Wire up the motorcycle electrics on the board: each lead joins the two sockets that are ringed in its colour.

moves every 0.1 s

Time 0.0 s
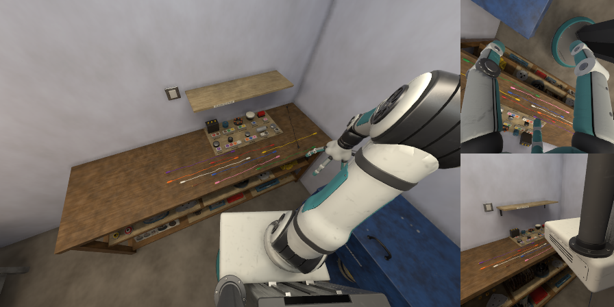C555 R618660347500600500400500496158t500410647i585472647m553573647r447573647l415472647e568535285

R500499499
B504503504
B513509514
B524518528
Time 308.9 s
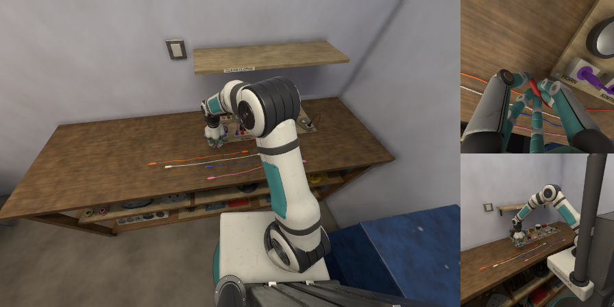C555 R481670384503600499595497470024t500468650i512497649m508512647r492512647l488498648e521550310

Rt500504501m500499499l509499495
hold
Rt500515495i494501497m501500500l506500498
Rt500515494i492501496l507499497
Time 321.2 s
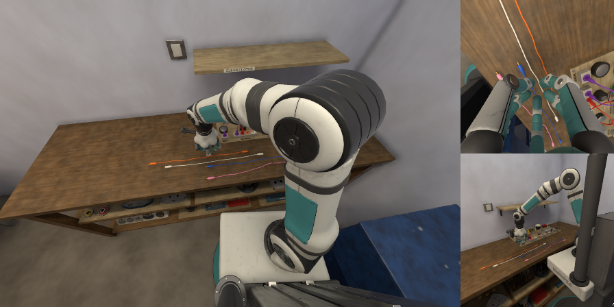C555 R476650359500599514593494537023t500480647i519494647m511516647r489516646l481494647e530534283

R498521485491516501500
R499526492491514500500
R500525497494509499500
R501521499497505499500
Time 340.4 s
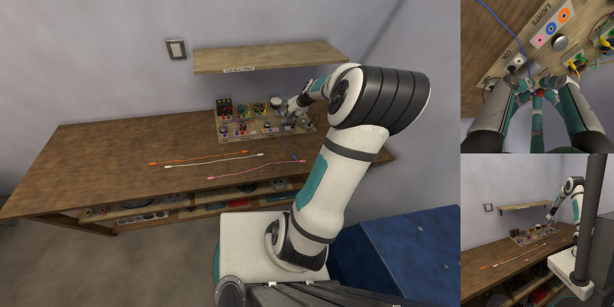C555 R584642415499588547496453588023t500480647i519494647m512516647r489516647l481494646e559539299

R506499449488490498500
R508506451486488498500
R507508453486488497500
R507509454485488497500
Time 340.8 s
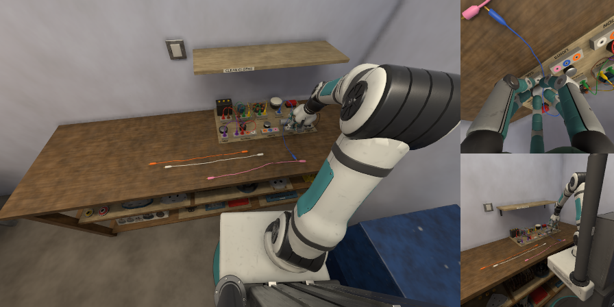C555 R586644396496594533483467593023t500480647i519494647m512516647r489516647l481494646e559535291

R506509455485488497500
R507514456485488497500
R506520459486489497500
R504527471489492498500
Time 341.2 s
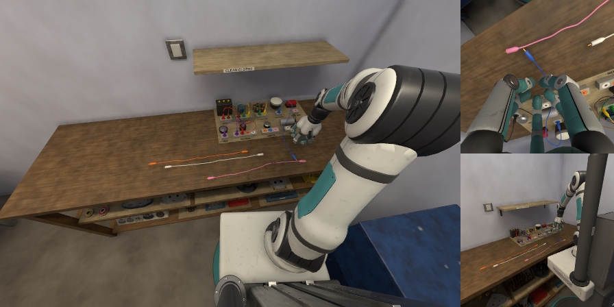C555 R589650375497599510463490593023t500480647i519494647m512516647r489516647l481494646e559534288

R502530485492494499500
R501528494
R501522498498499499500
R500511499
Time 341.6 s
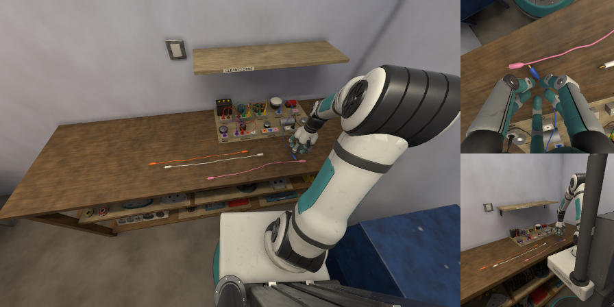C555 R590662370498600502458498591023t500480647i519494647m512516647r489516647l481494646e561537294

R500503500
hold
hold
Rt500489500i503500500m502502500r498502500l498499501
R500499499t500488499
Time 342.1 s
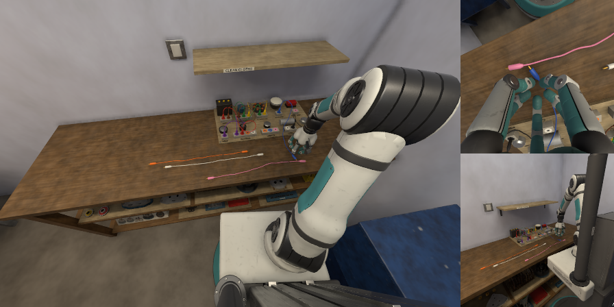C555 R590663371499600502458498591025t500479647i519494647m512516647r488516647l481494646e561537295

Rt500487499l498499500
Rt500490500
Rr500501500
hold
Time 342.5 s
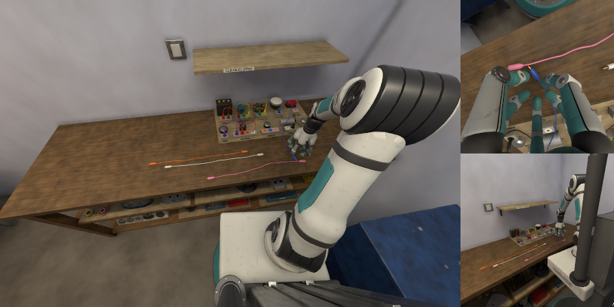C555 R590663371499600502458498591037t500464647i521493647m513518647r487518647l479493646e561537295

Rt500499500
hold
hold
Ri496501500l504501500
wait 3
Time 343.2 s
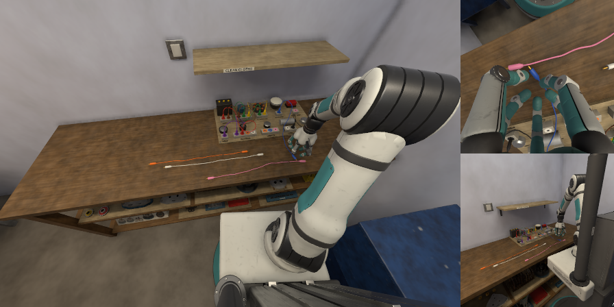C555 R590663371499600502458498591038t500463647i518494647m513518647r487518647l482494646e561537295

hold
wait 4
R500505500
R501512501501501500500
R501516502501502500500
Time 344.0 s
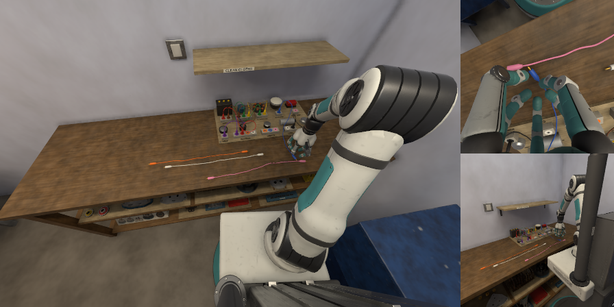C555 R590666371499600502459498591038t500463647i518495647m513518647r487518647l483494646e562538297

R501516502500503500500
R500515501
R500513500
R500511499501500500500
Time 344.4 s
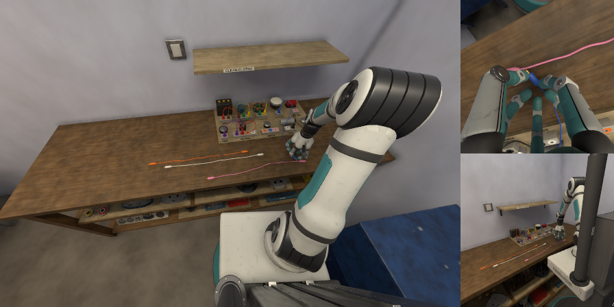C555 R590672372499600502461498592038t500463647i518495647m513518647r487518647l483494646e564540301

R500509499
R500507499
R500505499
R500503499
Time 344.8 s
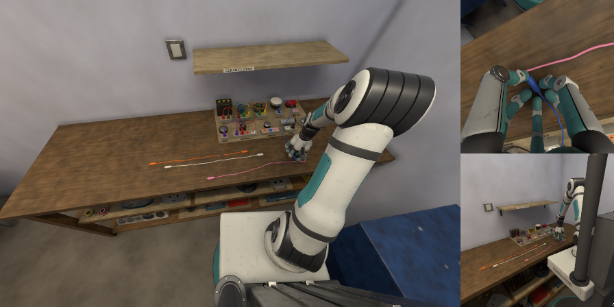C555 R590676372499600503461497592038t500463647i518495647m513518647r487518647l483494646e564542303

R500503499t500501500
hold
Rt500501499
Rt500501499
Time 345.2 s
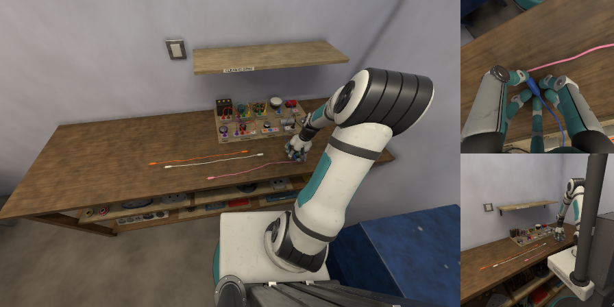C555 R590677372499600502461497592038t500464646i518495647m513518647r487518647l483494646e564542303

hold
Rt500501500
Rt500501501
Rt500500502i496501500m498497500r502497500l503501500
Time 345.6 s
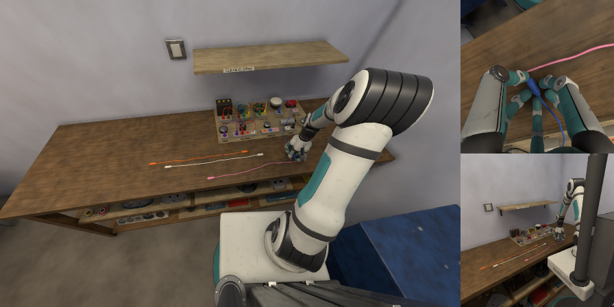C555 R590677372499600502461497592037t500464646i518495647m513518647r487518647l483494646e564542303

hold
Rt500499501m498497500r502497500l503501500
Ri496501500m498497500r502497500l503501500
Rt500498500i496501500m498497500r502497500l503501500
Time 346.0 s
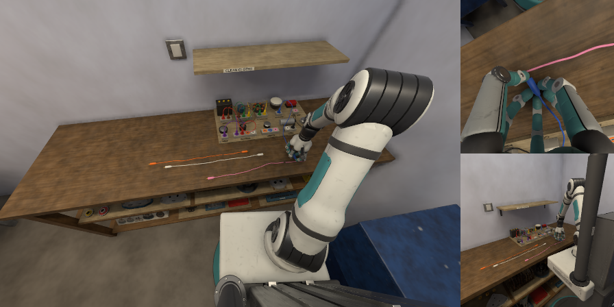C555 R590677372499600502461498592033t500464647i514496647m511515647r489515647l486495646e564542303

Rt500497500m498497500r502497500l503501500
Rt500497499i496501500m498497500r502497500l503501500
Rl503502500
Rt500499499l503502500
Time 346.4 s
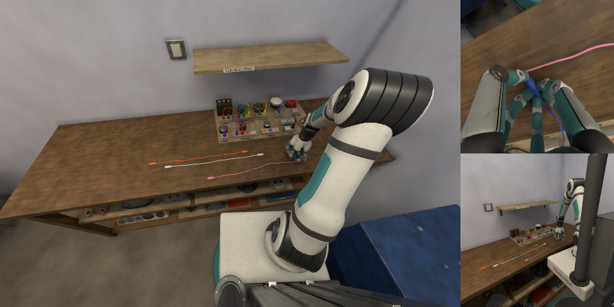C555 R590677372499600502461497592029t500463646i512496648m509512647r491512647l487496647e564542303

Rt500501500i496501499l503502500
Rt500502501i495501499l504501500
Rt500504501i494502498
Rt500504501i492502496l505500499
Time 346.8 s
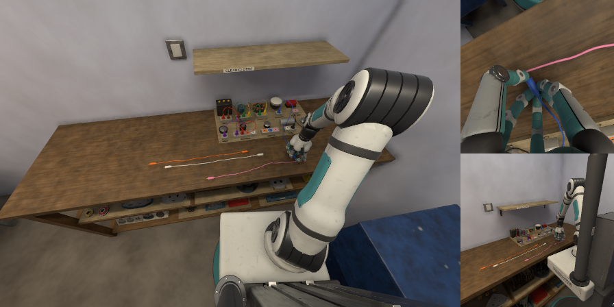C555 R590677372499600502461497592028t500464646i511497649m509512647r492512647l488497649e564542303

hold
Rt500498500i498500499l504500498
R500497499t500497500i499499499l505499498
R500494499t500496498i499498499l506498497
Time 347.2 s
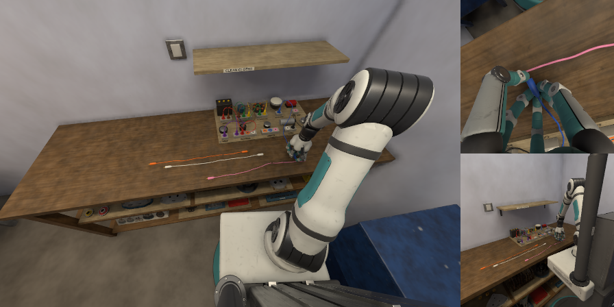C555 R590677372499600502461497592027t500464647i510497648m509512647r492512647l489497649e564542303

R501490499i498497499l507498497
R501488499t500499500i496498498l507500497
R500487499t500501501i493500496l507502496
R500487500
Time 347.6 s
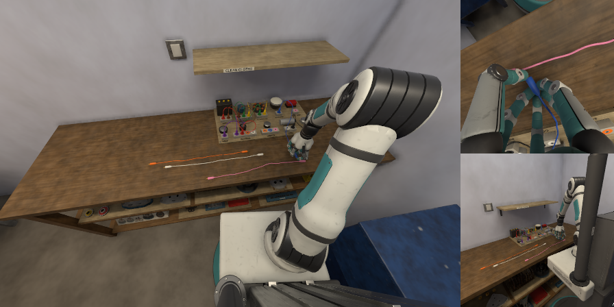C555 R590673372499600503461497592029t500461646i511495649m509512647r492512647l491495648e563540300

R500491500
hold
hold
hold
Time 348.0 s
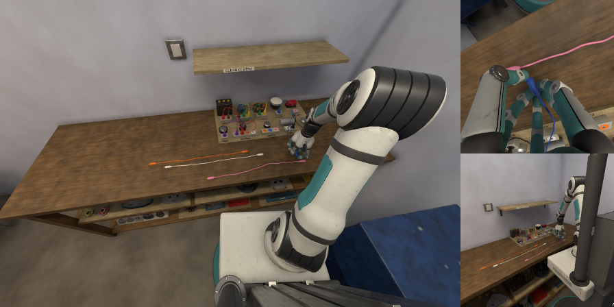C555 R590670372499600503461497592028t500463646i511496648m509512647r492512647l491496648e563539299

Rt500503501i496502499l502502499
Rt500504503i496503499l503503498
hold
Rt500504502i493502497l504503497
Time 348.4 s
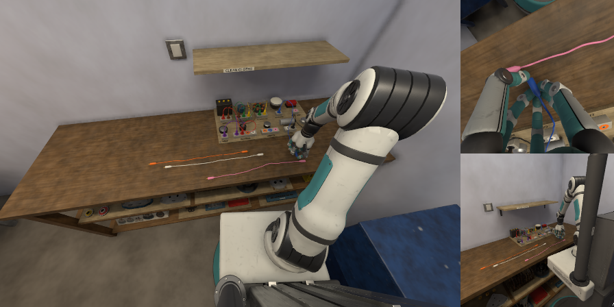C555 R590670372499600503461497592027t500465649i511498649m509512647r492512647l490498648e563539299

Rt500504502i492501496l505502497
Rt500504502i492500496l506501497
Rt500506500i492498496l508501495
hold
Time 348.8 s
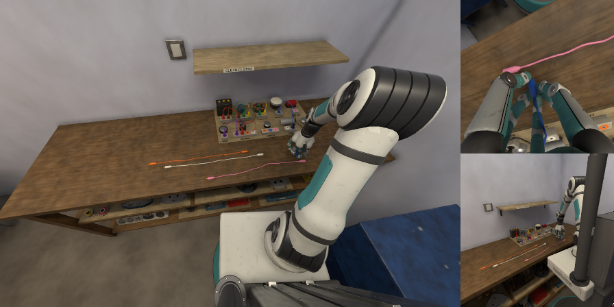C555 R590670372499600503461497592024t500469651i507497647m508512647r492512647l492498646e563539299

Rt500515495i501500500l500499500
Rt500515494
Rt500515493i503501501
Rt500515492i503500501l498497502
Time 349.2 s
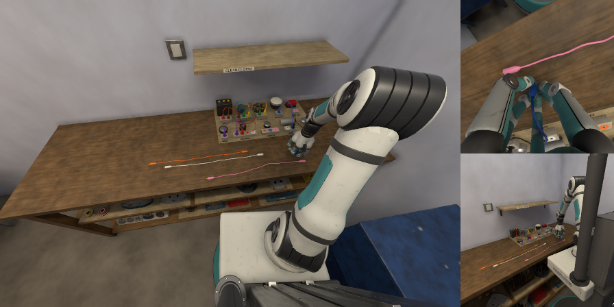C555 R590670372499600503461497592019t500478648i508498646m509512647r491513648l493500646e563539299

Rt500515492l498495502
Rt500515492i502498501l499493502
Rt500509496i498498500m498498499l501497500
R500498499t500499500m496495499r503495499l505499500
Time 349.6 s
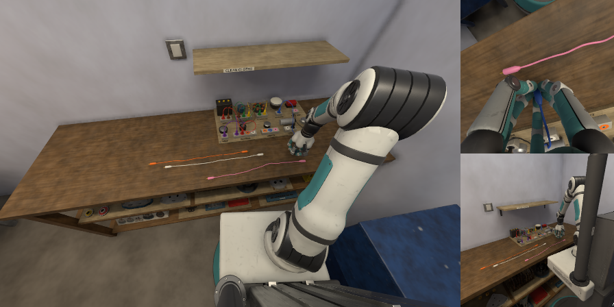C555 R590670372499600503461497592013t500487644i512498648m509512648r491512647l488497649e563539299

R500495499m496494499r504494499l505500498
R500492499m496494499
R501490499t500499501i494501497m498497498r502497498l508502496
R501488499t500507497i484505490m493490492r507490492l518506490
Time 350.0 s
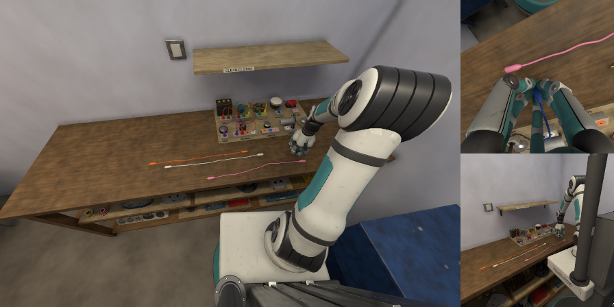C555 R590667372499600503461497592011t500482646i512496649m507509648r493509647l488496649e562539298

R500487499t500514493i475508483m487483485r512483485l527509482
R500486499t500516490i470510478m485479481r515480481l532511477
R500485500t500514492r514481483
R500489499m487481483r513482484l531510477
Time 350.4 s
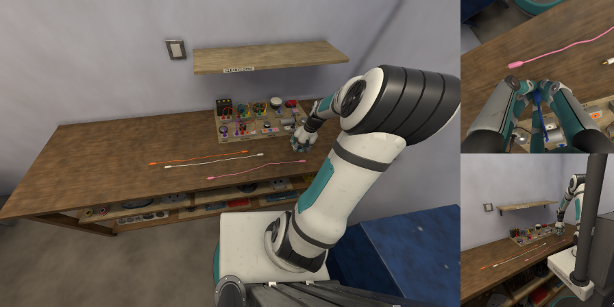C555 R590662372499600503461497592005t500486644i511496648m505507645r495507645l490497649e561537295

R500495499
hold
hold
R501506498493500498500
R501512497487500495500
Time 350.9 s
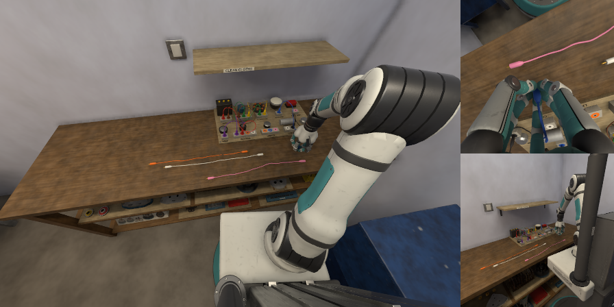C555 R590662372500600499461501592005t500486645i511496648m505507645r495507645l490497649e561538296

R501515498484500493500
R501512497484500493500
R501511497484500493500
R501511497485500493500
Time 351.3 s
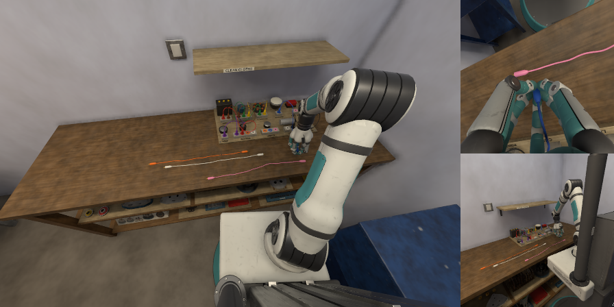C555 R591667370510596475462527589005t500486645i511496648m505507645r495507645l490497649e562544308

R501513498485500494500
R501514497486500495500m487481484r512482485
R501514496491500496500
R501512496496500498500
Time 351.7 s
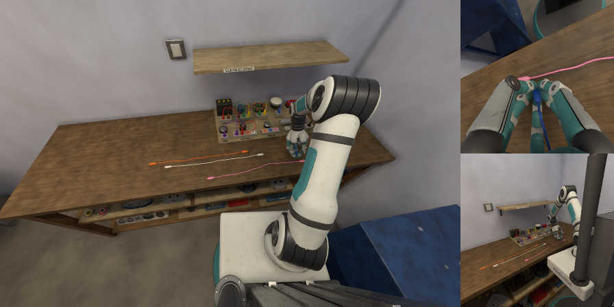C555 R591673368518589458465546582005t500486645i511496648m505507645r495507645l490497649e562552318

R501509497i471509478l532509476
R501507497
R501503498
hold
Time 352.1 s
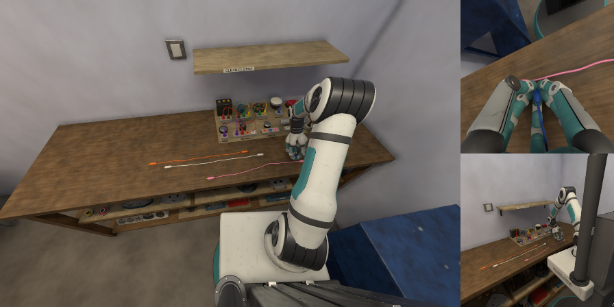C555 R592677367518588456466547581005t500486645i511496648m505507645r495507645l490497649e562554320

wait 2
Rt500507496i484505490m493490493r506491494l517505490
Rt500501500i499500500m500499500r500499500l501500500
Rt500499500i501500500m500501500r500501500l499500500
Rm500500499r500500499
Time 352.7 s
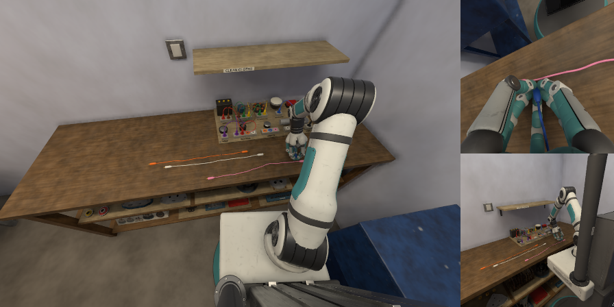C555 R592677367518588457466547581009t500484646i512496649m506509647r494509646l488496650e562554320

Rt500499499i500500499m500500499r500500499l500500499
Ri500500499m501500499r500500499l500500499
Rt500495500i504498499m503504500r497504500l496498499
Rt500490501i511496498m508511500r492510500l490497497
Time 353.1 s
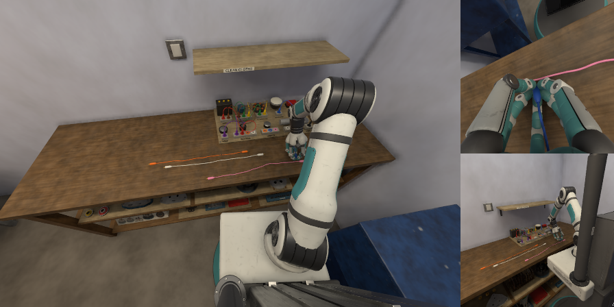C555 R592677367518588457466547581012t500482645i514496648m507510646r493510645l487496649e562554320

Rt500487502i516495498m509513501r490514501l485495497
Rt500489501i513496499m508511501
Rt500494501i507498500m507509502r494509502l492497500
Rt500499500m506509502r495508502
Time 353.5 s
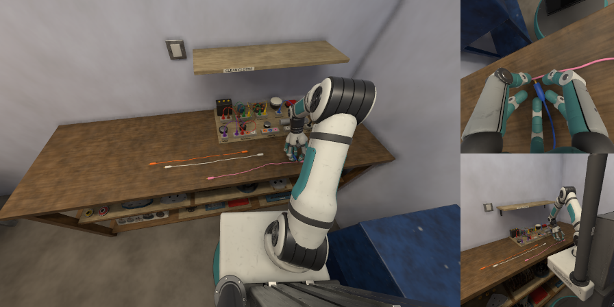C555 R592676367518588457466547581036t500469646i527491646m514518645r486519644l473491646e562554320

Rt500501500m506509502r495508502
Rt500502500m506509503r495508503
Rt500502500m505509503r495508503
Rm505509504r495508504
R500497499502500501500m505509504
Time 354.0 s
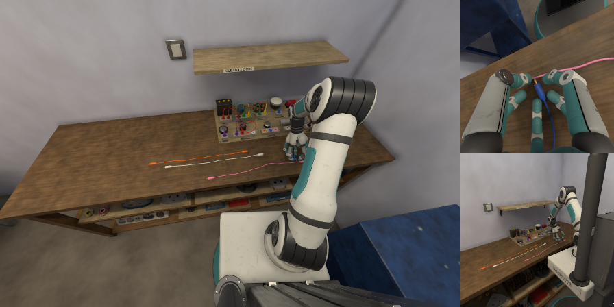C555 R592676368518588457466547581038t500471647i528491646m516521644r484521644l473491647e562554320

R500487500506500503500m505509504r494509504
R500482499511500504500m504508503r496507503
R499482499515500506500m499499500r501499500
R499484500518500507500m497495499r503495499
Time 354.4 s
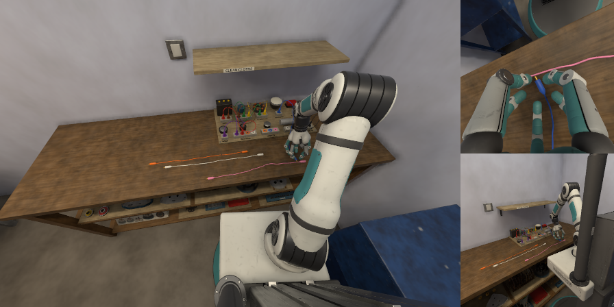C555 R591670368512595470463532587051t500471647i528491646m521530648r479529648l473491647e562546310

R499486501518500508500m496494498r504494498
R498486501518500508500
R498486502518500507500
R498488502513500505500
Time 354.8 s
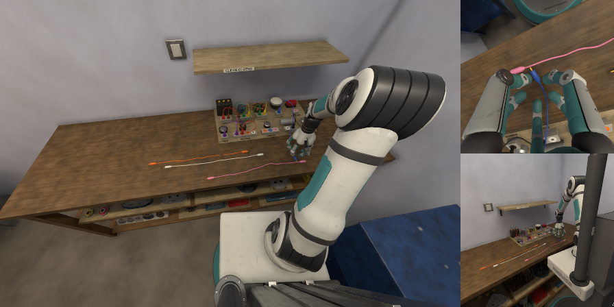C555 R590665370501600497461503592042t500471647i528491646m517524647r483523647l473491647e561538297

R499493500506500503500m500499500
R500498500
hold
hold
